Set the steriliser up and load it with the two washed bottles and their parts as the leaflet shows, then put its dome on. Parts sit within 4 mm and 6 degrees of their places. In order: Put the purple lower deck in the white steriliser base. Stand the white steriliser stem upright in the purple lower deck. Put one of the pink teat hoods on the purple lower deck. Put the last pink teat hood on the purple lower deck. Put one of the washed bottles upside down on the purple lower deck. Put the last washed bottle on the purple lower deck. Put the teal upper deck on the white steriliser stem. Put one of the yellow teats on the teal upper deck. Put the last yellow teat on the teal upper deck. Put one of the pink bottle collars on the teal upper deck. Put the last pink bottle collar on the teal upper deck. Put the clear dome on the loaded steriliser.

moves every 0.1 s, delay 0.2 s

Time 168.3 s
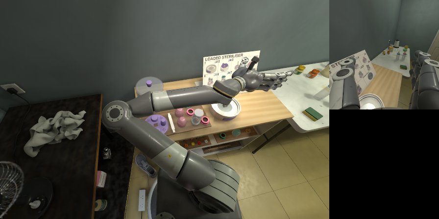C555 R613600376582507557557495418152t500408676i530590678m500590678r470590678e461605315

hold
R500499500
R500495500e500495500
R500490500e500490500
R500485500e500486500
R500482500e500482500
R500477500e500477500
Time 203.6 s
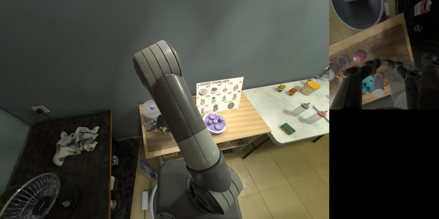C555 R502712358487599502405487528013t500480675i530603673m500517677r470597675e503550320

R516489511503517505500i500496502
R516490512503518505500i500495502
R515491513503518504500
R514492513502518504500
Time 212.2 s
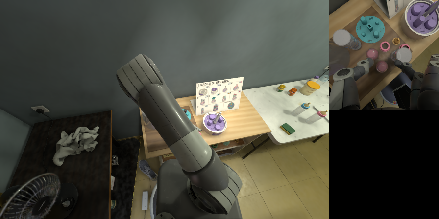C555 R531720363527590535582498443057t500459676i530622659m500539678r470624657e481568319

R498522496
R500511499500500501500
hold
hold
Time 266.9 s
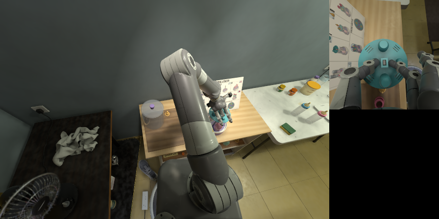C555 R604700389550587504515496401032t500471675i530603672m500526677r470603672e513571342

R466498491500495500500i500512490r500511491
R457510488500492501500i500509493r500509493
R454520487499490501500t500499500
R457528488499489501500r500502498
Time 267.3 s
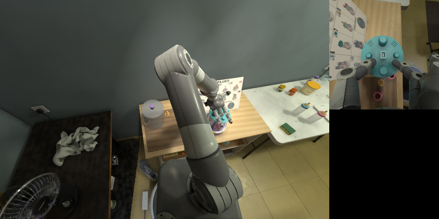C555 R593697386549587507521496402043t500466676i530621659m500532678r470621660e505566336

R462536491499488502500
R467542493499488502500
R474546494499488502500
R478548495499488502500
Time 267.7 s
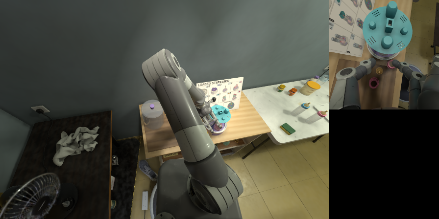C555 R575711382545588514538495408044t500465676i530624657m500532678r470624657e499571336

R482547497500490502500
R486543498500492502500
R491532498500494501500
R496520499500497501500
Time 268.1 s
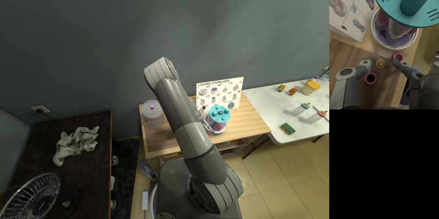C555 R565732380541589519552494415044t500465676i530624657m500533678r470624657e500584343

R498510500
hold
hold
hold
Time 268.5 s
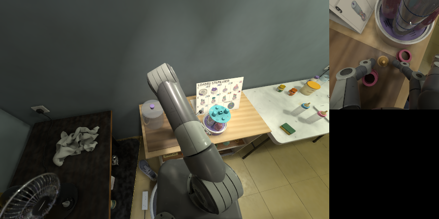C555 R563740380540589521556495417044t500465676i530624657m500533678r470624657e500588345

R501505500
R502512500
R502518500e498518505
R500520500e497521505
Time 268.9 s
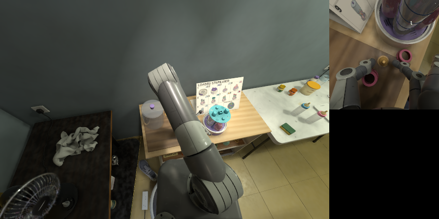C555 R564742380540589521556495417044t500465676i530624657m500533678r470624657e501590346

R499517499
R500512500
R501506500
hold
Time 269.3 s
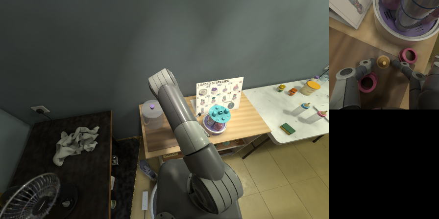C555 R564749379540589521556495417044t500465676i530624657m500533678r470624657e500598348

hold
Rt500504500m500496500
Rt500512500m500488500
Rt500505500m500496500
Rt500504499i500498501m500494498r500498502
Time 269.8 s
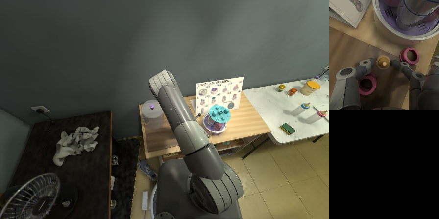C555 R564750380540589521556495417040t500467676i530624657m500530678r470624657e501598348

Rt500503500i500501500m500496500r500501500
Rt500505500
Rm500501501
Rt500501499i500500501m500497498r500499501
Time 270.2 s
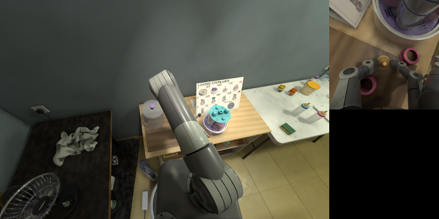C555 R564750380540589521556495417027t500473676i530624658m500523678r470625657e501598348

Rt500504498i500495504m500491496r500497503
Rt500506497i500493506m500486495r500492506
Ri500492506m500488496r500491508
R500495500t500508498i500492506r500492506
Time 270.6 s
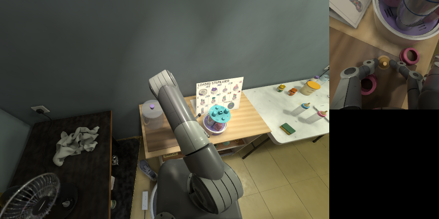C555 R564750380540589521556495417025t500474675i530622659m500522677r470622659e501598348

R500489500i500492506m500489497r500492506
R500483500i500492505r500492505
R500480500i500492505r500492505
R500482500i500492505m500488496r500492505
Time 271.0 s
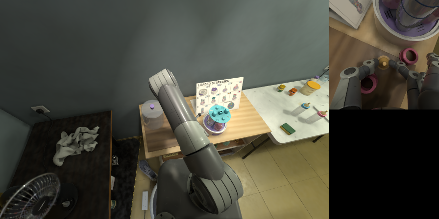C555 R564746379539589521556495417024t500475675i530611668m500522677r470610669e501594347

R500488500i500492505r500492504
R500494500i500492504
Ri500492504r500496502
Ri500494503r500495502
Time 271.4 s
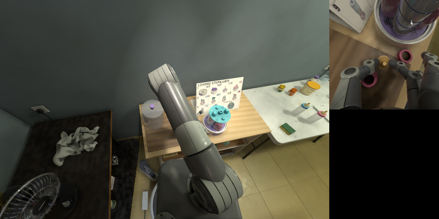C555 R564740380539589521556495417024t500475676i530602673m500522677r470601674e501588346

hold
R500499500
R501492500
R502482499500498500500
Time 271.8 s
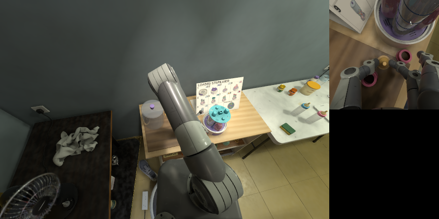C555 R564740379540589521556495417024t500475676i530595676m500522677r470595676e501588345

R505469496500495500500
R510459493500493500500
R514454489500491500500
R518453487500489500500
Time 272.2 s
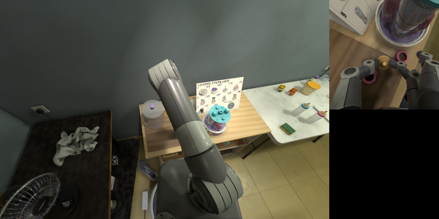C555 R566727378538589524561495421024t500475676i530595676m500522677r470595676e505575341

R522454486500488501500
R525456486500488501500e541454475
R532461488500488500500e544460474
R537466492500487500500e552466475
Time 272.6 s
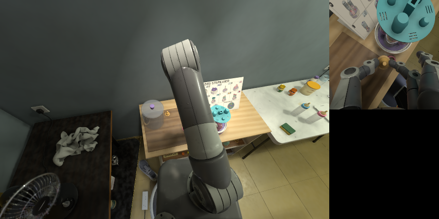C555 R574709373534589530573495432024t500475676i530595676m500522677r470595676e520553332

R544475498500488501500e553477481
R548485502500489501500e551488488
R545495509500491500500e550498496
R540502514500492500500e547504500
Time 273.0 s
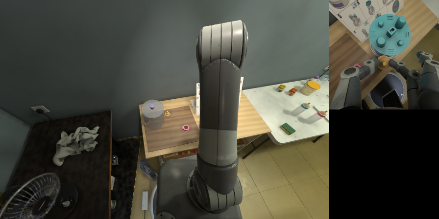C555 R591696371527589536584496447024t500475676i530595676m500522677r470595676e542543324

R530506513500495500500e538507501
R519505509500497500500e526506500
R509502504e512503500
Re503501501
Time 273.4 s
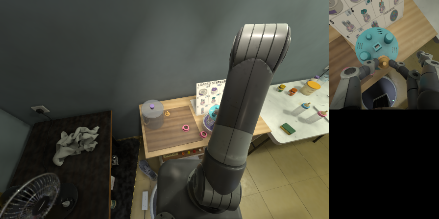C555 R606696375524589538589495455024t500475676i530595676m500522677r470595676e559545323

hold
hold
R501505500
R501509500
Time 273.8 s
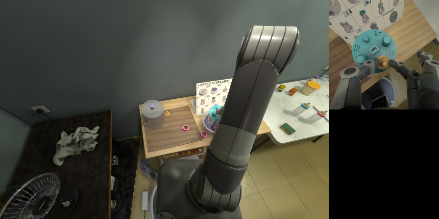C555 R608697376523589538590495456024t500475676i530595676m500522677r470595676e560545324

R501511501
R500510500
R500508499
R500506499
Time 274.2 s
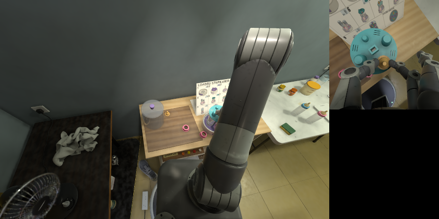C555 R608701376523589538590495456024t500475676i530595676m500522677r470595676e560549327

hold
R500501501
hold
hold
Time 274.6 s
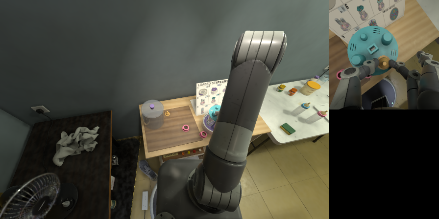C555 R608703376523589538590495456024t500475676i530595676m500522677r470595676e560550329

R500499499t500506498m500491497
Rt500502499m500497499
R500499500t500499500m500501500
Rt500498500m500502500
Rt500497500m500503500
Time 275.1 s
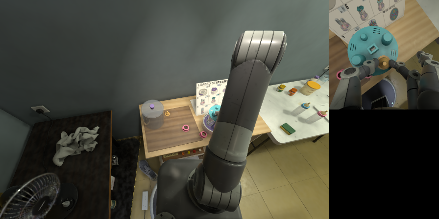C555 R608703376523589538590495456025t500474676i530595676m500522677r470595676e560550329

Rt500496500m500504500
Ri500507497r500507497
R500497500t500495500i500517491m500506500r500518490
R500489500t500494500i500520488m500506500r500520488
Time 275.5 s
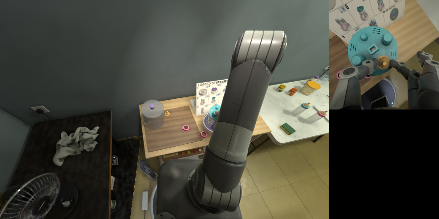C555 R608703376523589538590495456032t500471676i530595676m500526678r470595676e560550329

R497481501500499501500i500519487r500518488
R491477503500497501500i500513490r500513491e499482479
R482477508500493500500i500508493r500508493e495483480
R468482516500488500500i500504496r500504496e494486484
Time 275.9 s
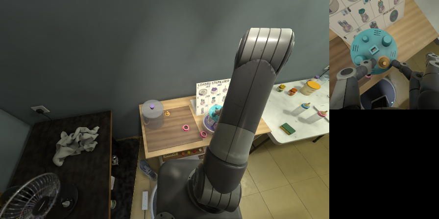C555 R606695377522589539591496458044t500465676i530620661m500532678r470620661e560544323

R458488521501485500500i500503497r500504497e493491489
R454495522501483501500r500505496e494496496
R454501521500482501500e496500502
R456505520500482500500e497504507
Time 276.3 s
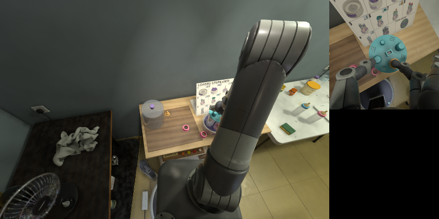C555 R592690384515589543597496475045t500465676i530624657m500532678r470623659e556540318

R458509519501482501500e498507510
R459511519501481501500e500510513
R460514517501481501500
R462515516501481501500
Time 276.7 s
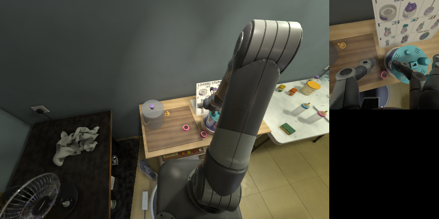C555 R570693394501589546600496506045t500465676i530624657m500532678r470625657e555543322

R463516516501481501500
R465518515501482501500
R466520514501482501500e501520519
R466522514501481500500
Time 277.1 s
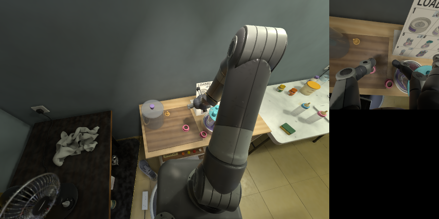C555 R555699400489588545595496531045t500465676i530624657m500532678r470625657e556550330

R465523514501481500500
R467525514501482501500
R467528513501482501500e500530523
R467530513501482501500e495532523
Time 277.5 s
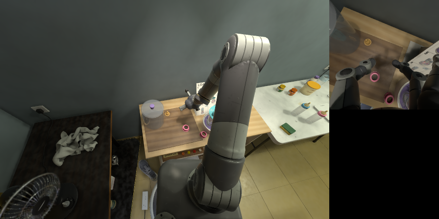C555 R540709406476588541582496557045t500465676i530624657m500532678r470625657e557560339

R465532514501482500500
R464534514501482500500
R465535513501483501500
R468533513501485501500
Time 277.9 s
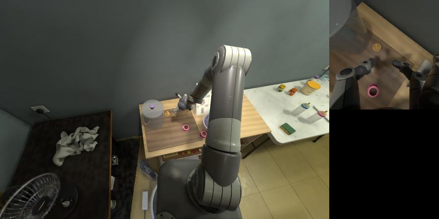C555 R524723412465588533563495578045t500465676i530624657m500532678r470625657e553575349

R472528511501488500500
R479520508501492500500
R488512505501496500500
R495505502
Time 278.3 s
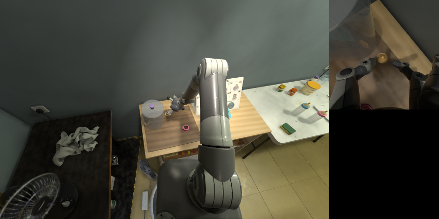C555 R510737416458587525544495590045t500465676i530624657m500532678r470625657e544590355

R499501500
R500499500500500500500
hold
hold
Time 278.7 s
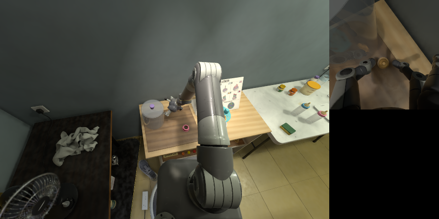C555 R508739417457587525542495590045t500465676i530624657m500532678r470625657e543591356

R501506500
R502513500
R501518500
R500520499
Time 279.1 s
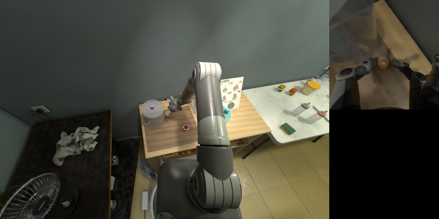C555 R508742418457587525542495591045t500465676i530624657m500532678r470625657e543594357

R500517499
R501512499
R501506500
R500502500
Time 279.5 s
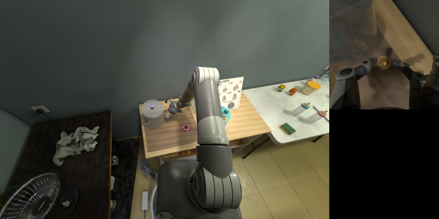C555 R508749417457587524542495591045t500465676i530624657m500532678r470625657e544600358

hold
hold
Rt500508500m500492500
Rt500512500m500489500
Rt500511500m500489500
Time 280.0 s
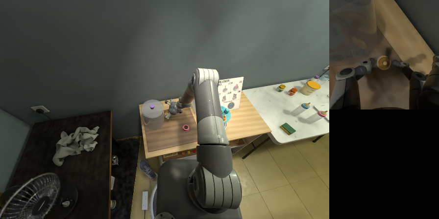C555 R508750417457587525542495590042t500466676i530624657m500531678r470625657e544601358

Rt500503499i500499501m500496499r500499501
Rt500505498i500495504m500492497r500496503
Rt500508497i500493506m500487495r500492506
R500497500i500492506m500488496r500493506
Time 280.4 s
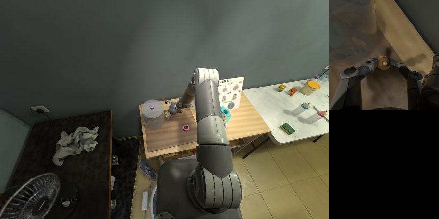C555 R508750417457587525542495590027t500473676i530623658m500523677r470623658e544601358

R500492500i500492506r500492506
R500485500t500508498i500492506r500492506
R500481500i500492505r500492506
R500481500i500492505r500492505
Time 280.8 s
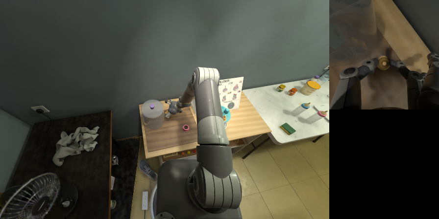C555 R508746417457587525542495590025t500474675i530613666m500522677r470613666e544597357

R500486500i500492505r500492505
R500491500i500492505
Ri500492504r500494503
Ri500492504
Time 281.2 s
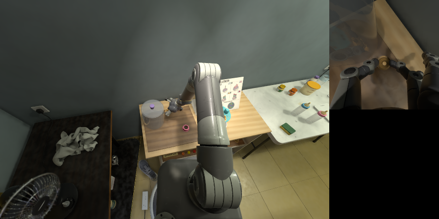C555 R508740417457587525542495590025t500474675i530603672m500522677r470604672e543592356

hold
Ri500496502r500496502
R504498499500501500500
R512494497500504499500e512491497
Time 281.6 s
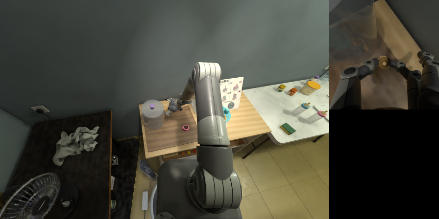C555 R509740417457587525542495590025t500474675i530595676m500522677r470598675e543592356

R522487496501508498500e518483494
R532480494501511497500r500498500e521475490
R538474494502512496500e521469486
R540469495502512495500e518466483
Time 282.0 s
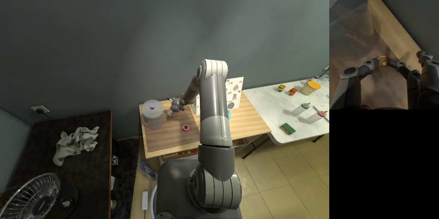C555 R518735416463588530552493585025t500474675i530595676m500522677r470596676e550585353

R541466496502511495500e511465481
R539465498503510495500
R538465500503509495500
R539465502502508496500
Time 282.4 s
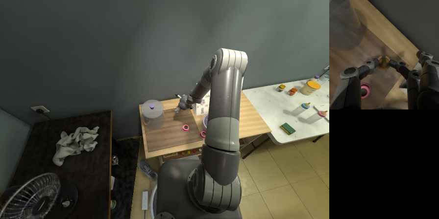C555 R536720415475589540565485574025t500474675i530595676m500522677r470595676e555569345

R541466502501508497500e513474479
R543468501501508498500
R544472500501509500500
R547476498501511502500
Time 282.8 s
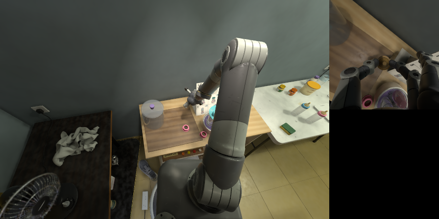C555 R554704416485588544573480565025t500474675i530595676m500522677r470595676e560558336

R550482495500512503500
R551487491500513505500
R551493486500514506500
R550497481499515506500
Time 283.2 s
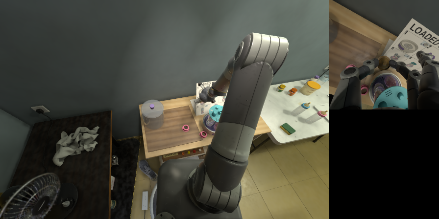C555 R576696413489587547585483550025t500474675i530595676m500522677r470595676e566553330

R547501479499515507500
R541503478499515507500
R533505480499512505500
R521504485499508504500
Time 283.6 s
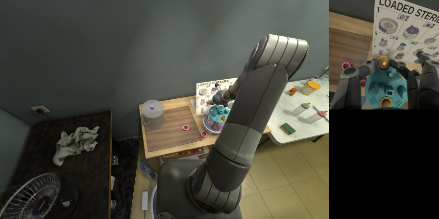C555 R597696404491587548595493530025t500474675i530595676m500522677r470595676e574553326

R511503492499505502500
R504501497
hold
hold
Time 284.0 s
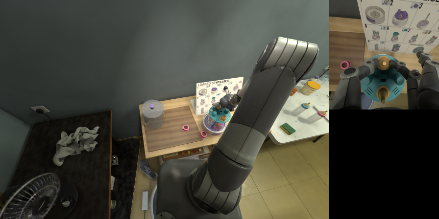C555 R603697400492587548598497522025t500474675i530595676m500522677r470595676e577553325

R500505500500500500500
R500510499500500501500
R500512499
R500510500e509506501
R499508500
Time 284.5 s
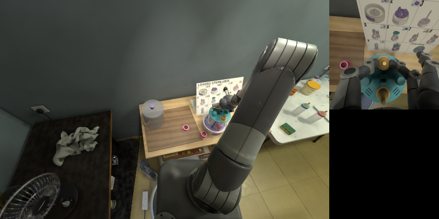C555 R603701400491587548598498522025t500474675i530595676m500522677r470595676e579555326

R500506500
R500503500
hold
hold
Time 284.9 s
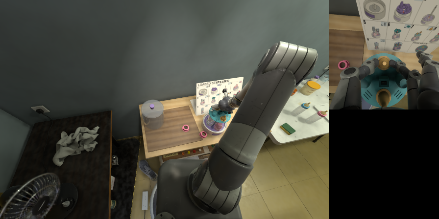C555 R603703400491587548598498522025t500474675i530595676m500522677r470595676e581557327

R500499500t500506498m500492498
Rt500502499m500497499
Rt500499500m500501500
R500499500t500498500m500502500
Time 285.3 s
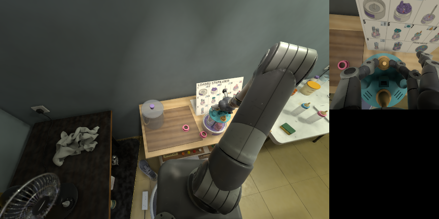C555 R603703400491587548598498522025t500474675i530595676m500523677r470595676e581557327

Rt500497500m500503500
Rt500497500
R500499500t500496500i500510495m500504500r500510495
R500492500t500488500i500517491m500512500r500519489
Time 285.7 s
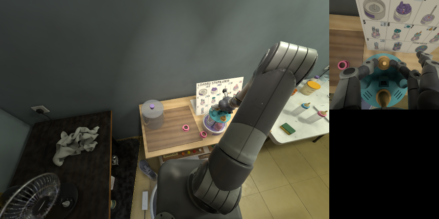C555 R603703400491587548598498522031t500472676i530595676m500526678r470595676e581557327

R499483499500501500500t500485500i500517490m500515500r500520488
R495474496500505500500i500516489r500517489
R490470493500508500500i500514490r500512492
R486476489500511500500i500510492m500503500r500507494
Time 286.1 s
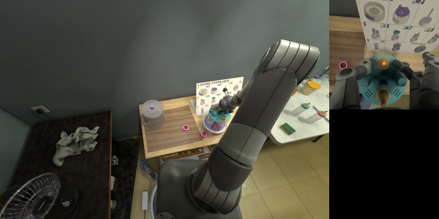C555 R602698400492587548598498520055t500460676i530611667m500538678r470614665e577552323

R482487485500512500500i500506495e490481482
R480494483500511500500r500503497e492485484
R482498483499510500500e484489494
R484502484499510500500r500505496e474493504
